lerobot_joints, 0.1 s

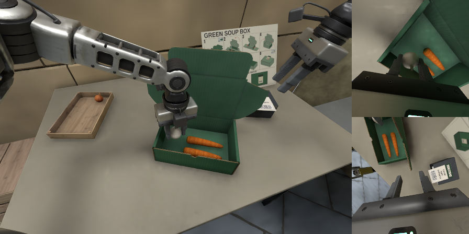R joints 110 42 -104 77 119 -82 -57, 523 -201 251, 1 31 -95, 100 -1 0, 45. L joints 102 23 -116 101 98 -68 103, 418 73 93, -1 0 -100, 49 -87 -1, 40. Torso joints 426. Base. Head 11 46. Camera 119 14 480, 68 13 -72, 19 -98 0
{"right_j1.pos": 109.7, "right_j2.pos": 42.2, "right_j3.pos": -104.4, "right_j4.pos": 77.3, "right_j5.pos": 119.3, "right_j6.pos": -81.9, "right_j7.pos": -56.7, "right_grip.pos": 41, "left_j1.pos": 102.0, "left_j2.pos": 23.4, "left_j3.pos": -115.8, "left_j4.pos": 101.2, "left_j5.pos": 97.7, "left_j6.pos": -67.8, "left_j7.pos": 103.3, "left_grip.pos": 36, "t1.pos": 425.6, "forward.pos": 0.0, "left.pos": 0.0, "turn_left.pos": 0.0, "pan.pos": 10.9, "tilt.pos": 45.8}

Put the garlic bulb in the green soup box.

{"right_j1.pos": 109.7, "right_j2.pos": 42.3, "right_j3.pos": -104.4, "right_j4.pos": 77.4, "right_j5.pos": 119.3, "right_j6.pos": -81.9, "right_j7.pos": -56.7, "right_grip.pos": 41, "left_j1.pos": 96.9, "left_j2.pos": 21.9, "left_j3.pos": -117.8, "left_j4.pos": 99.0, "left_j5.pos": 92.9, "left_j6.pos": -64.1, "left_j7.pos": 104.3, "left_grip.pos": 31, "t1.pos": 425.7, "forward.pos": 0.0, "left.pos": 0.0, "turn_left.pos": 0.0, "pan.pos": 10.8, "tilt.pos": 45.6}
